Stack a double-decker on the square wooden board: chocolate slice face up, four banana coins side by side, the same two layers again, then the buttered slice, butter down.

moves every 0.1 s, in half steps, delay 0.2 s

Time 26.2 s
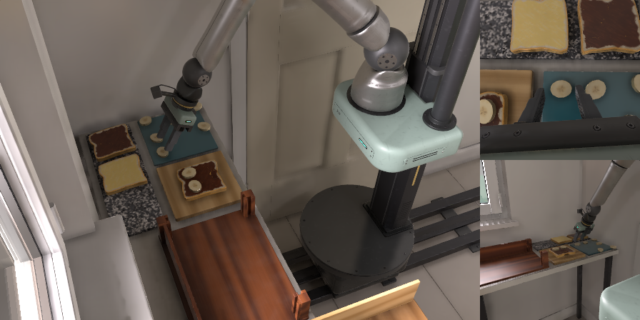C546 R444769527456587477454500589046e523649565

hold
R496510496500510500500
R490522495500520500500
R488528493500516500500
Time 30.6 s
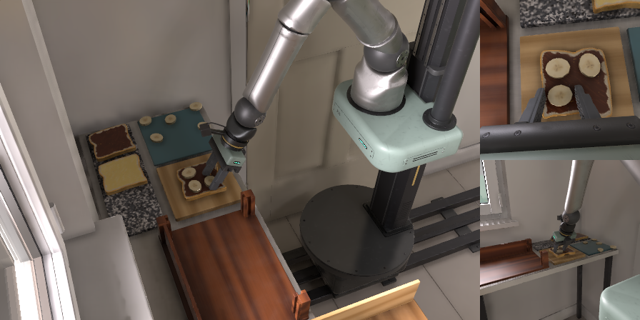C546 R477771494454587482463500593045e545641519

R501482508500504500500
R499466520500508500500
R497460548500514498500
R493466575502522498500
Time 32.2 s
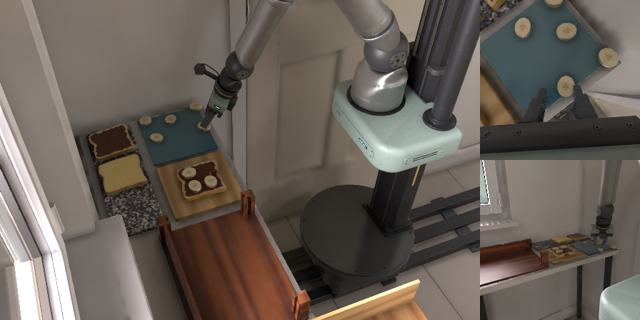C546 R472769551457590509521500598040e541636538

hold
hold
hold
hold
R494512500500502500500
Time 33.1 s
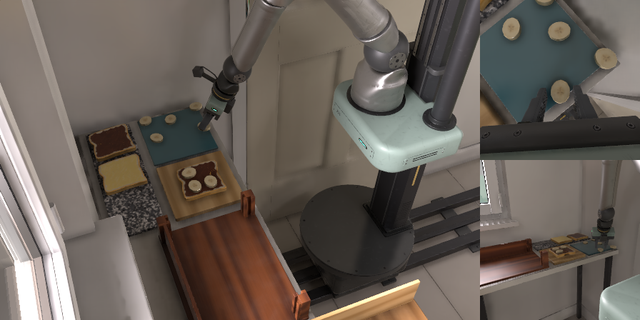C546 R471773553457590510523500597040e536640539

hold
hold
R500500500500500500491
hold
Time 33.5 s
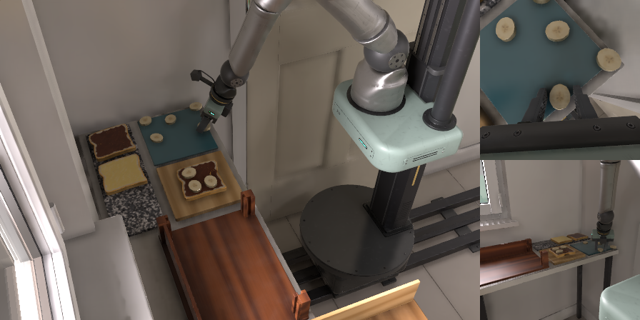C546 R469776554457590511525500597040e533643538

hold
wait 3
R502496500
R502492498
R500478494
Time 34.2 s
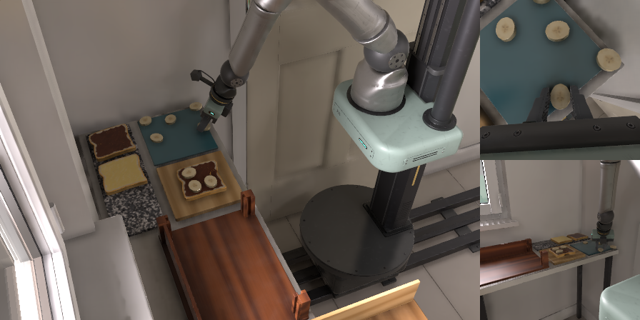C546 R469776554457590511525500597031e533643538

R501462484500496500500
R503450460500488500500
R506450435502480500500
R506468413502476500500
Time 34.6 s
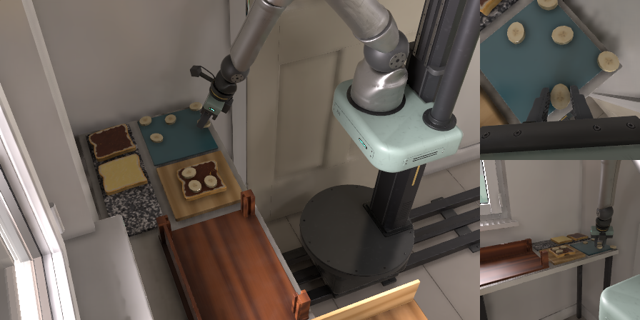C546 R469770551457590510523500597031e537639538

R508488401500472500500
R507500395500470500500
R509502395500472500500
R510504399500472500500
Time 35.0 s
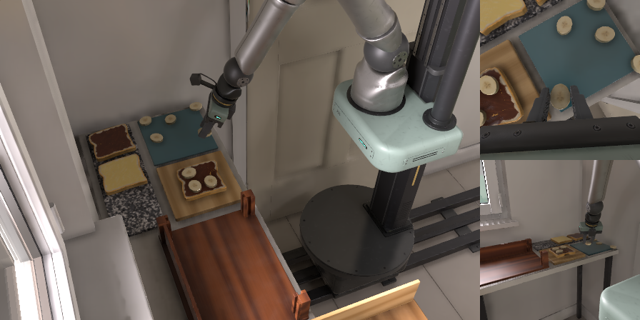C546 R471764532456590502503500600031e545635533

R508504407498474500500
R507502427498480500500
R505500452500486500500
R502500476
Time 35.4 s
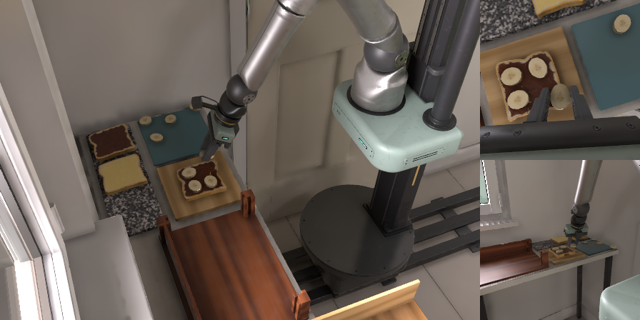C546 R473765511456590493483500599031e547636527

hold
hold
hold
hold
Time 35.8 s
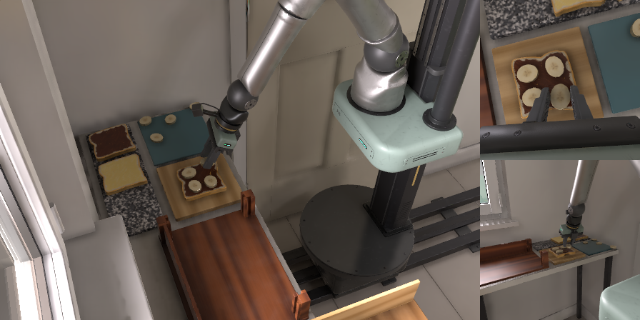C546 R474765506457590491479500598031e547637525

R496512500
R492522499
R490526497
R492522499
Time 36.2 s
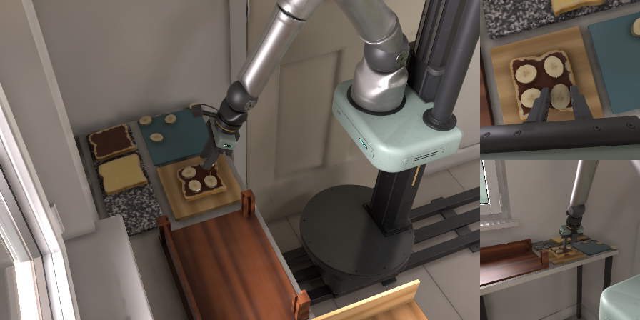C546 R473767506457590491479500598031e546637525

R496516500
R498506500500500500507
hold
hold
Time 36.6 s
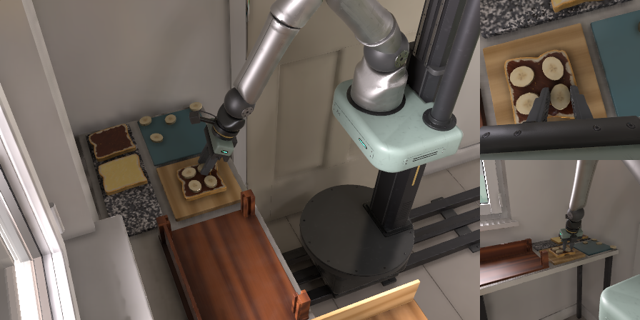C546 R472771506457590491479500598032e543641523

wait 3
R494484504498504498500
R485468509494512496500
R465460520488528493500
R444462532483540489507
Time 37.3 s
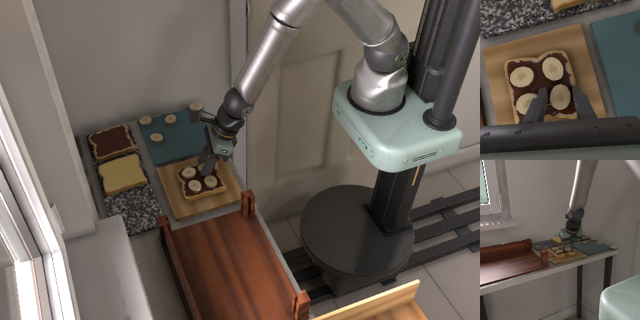C546 R471770506457590491480500598038e543640524

R429478543479548485500
R421494547477554485500
R419500549477556483500
R419500549477556483500
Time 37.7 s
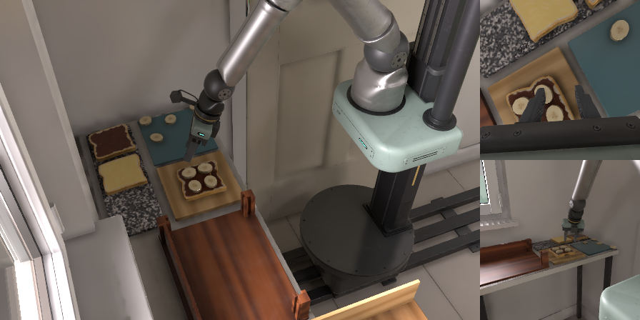C546 R460762512462592492509513599045e539639533

R417500549479556485500e448542527
R419502547481554485500
R419504547483554487500
R419506547485552487500
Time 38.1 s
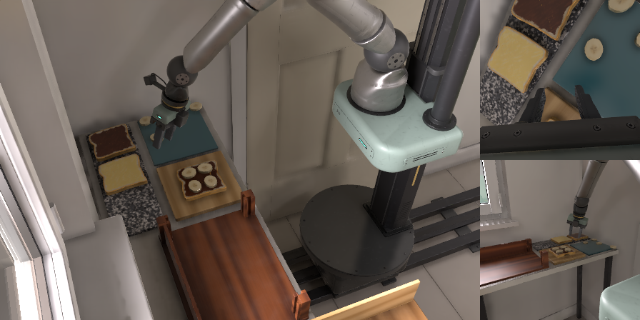C546 R442762523470595491551524582045e527648540

R423510543487548489500
R428512541490544493500
R446512530494532496500
R463510520496520498500
